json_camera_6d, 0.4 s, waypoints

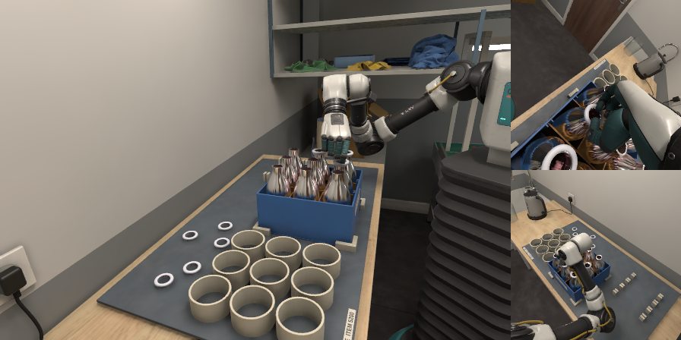R 240 -21 867, 4 94 35, -14 35 -93, 5, tips 18 33 104, 18 61 106, 6 44 68, -10 40 60, -21 40 54. Base. Camera 1409, -5 -93 -36
{"arm": {"position": [0.240, -0.021, 0.867], "rotation": [0.989, 0.014, -0.147, -0.143, 0.350, -0.926], "gripper": 0.005, "thumb": [0.018, 0.033, 0.104], "index": [0.018, 0.061, 0.106], "middle": [0.006, 0.044, 0.068], "ring": [-0.010, 0.040, 0.060], "little": [-0.021, 0.040, 0.054]}, "base": [0.000, 0.000, 0.000]}

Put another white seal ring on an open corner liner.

{"arm": {"position": [0.242, -0.032, 0.862], "rotation": [0.988, 0.002, -0.152, -0.143, 0.359, -0.922], "gripper": 0.012, "thumb": [0.018, 0.028, 0.107], "index": [0.018, 0.066, 0.108], "middle": [0.006, 0.043, 0.074], "ring": [-0.010, 0.041, 0.063], "little": [-0.021, 0.040, 0.057]}, "base": [0.000, 0.000, 0.000]}
